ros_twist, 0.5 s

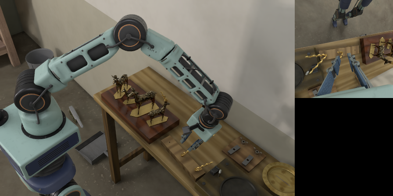R 404 -353 136, 0 33 -94, 2 94 33, 30. Base. Camera -243 -759 1081, 52 50 -69, 69 -72 0

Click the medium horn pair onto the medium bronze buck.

twist: {linear: {x: -0.003, y: -0.026, z: -0.023}, angular: {x: 0.15, y: -0.01, z: -0.24}}
gripper: {position: 0.030}
cmd_vel: {linear: {x: 0.000, y: 0.000}, angular: {z: 0.000}}
